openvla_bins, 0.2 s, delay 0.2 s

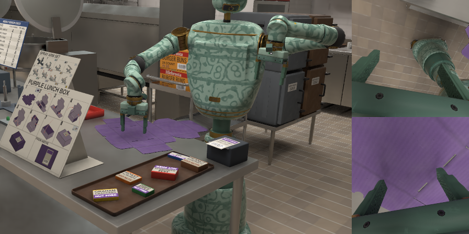R -184 54 1787, -4 96 27, 98 9 -18, 88. L 377 -153 1658, -11 96 27, -76 -26 59, 103. Base. Camera 1498, 4 -96 -28

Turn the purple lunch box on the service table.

135 124 139 128 159 138 111 92 137 164 125 157 146 161 128 128 128
